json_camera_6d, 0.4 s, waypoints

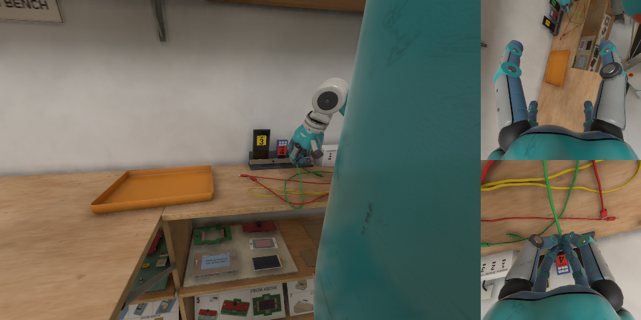R 182 -1 525, -12 69 71, -61 -62 49, 4, tips 0 -8 122, 9 0 122, 0 9 123, -8 0 123. L -246 -157 -40, 39 26 88, 85 26 -46, 126, tips 0 73 123, 73 0 123, 0 -73 123, -73 0 123. Base. Head -57 20. Camera 282, 0 -94 -34
{"right": {"position": [0.182, -0.001, 0.525], "rotation": [-0.779, 0.379, -0.499, -0.615, -0.618, 0.490], "gripper": 0.004, "thumb": [0.000, -0.008, 0.122], "index": [0.009, 0.000, 0.122], "middle": [0.000, 0.009, 0.123], "ring": [-0.008, 0.000, 0.123]}, "left": {"position": [-0.246, -0.157, -0.040], "rotation": [0.354, -0.927, 0.120, 0.848, 0.265, -0.459], "gripper": 0.126, "thumb": [0.000, 0.073, 0.123], "index": [0.073, 0.000, 0.123], "middle": [0.000, -0.073, 0.123], "ring": [-0.073, 0.000, 0.123]}, "base": [0.000, 0.000, 0.000], "head": [-1.001, 0.350]}

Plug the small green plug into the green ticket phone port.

{"right": {"position": [0.146, 0.036, 0.526], "rotation": [-0.819, 0.366, -0.442, -0.569, -0.615, 0.546], "gripper": 0.000, "thumb": [0.000, -0.007, 0.121], "index": [0.005, 0.000, 0.120], "middle": [0.000, 0.005, 0.121], "ring": [-0.004, 0.000, 0.121]}, "left": {"position": [-0.246, -0.157, -0.040], "rotation": [0.355, -0.927, 0.120, 0.848, 0.265, -0.460], "gripper": 0.126, "thumb": [0.000, 0.073, 0.123], "index": [0.073, 0.000, 0.123], "middle": [0.000, -0.073, 0.123], "ring": [-0.073, 0.000, 0.123]}, "base": [0.000, 0.000, 0.000], "head": [-1.000, 0.350]}
